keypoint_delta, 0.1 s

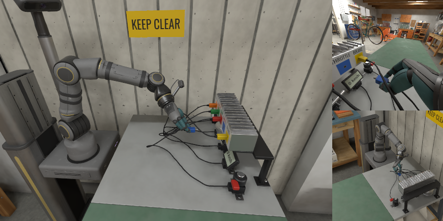R 74 380 525, 63 77 -6, -8 -1 -100, 5, tips 13 27 104, 13 53 105, 5 38 53. Base. Camera 536, -1 50 87, 100 2 0

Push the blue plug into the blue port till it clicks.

R545478507500500493501500503t501512496i502489497m500500500
